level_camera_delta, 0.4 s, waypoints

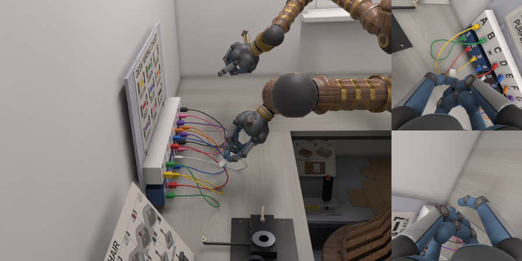R 76 718 1778, -67 63 38, 55 78 -32, 0, tips 0 27 136, 17 0 179, 0 -26 93, -17 0 178. L 53 820 1283, -71 68 -20, -65 -73 -19, 0, tips 0 -26 137, 6 -20 171, 0 26 94, -8 -13 172. Base. Camera 962, -3 49 87, 100 6 0

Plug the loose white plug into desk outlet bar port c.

R500500500t500508484i500500500m500501516r500500499 L555524487500465498500t500493485i481503486m500499515r519502485 B500500500
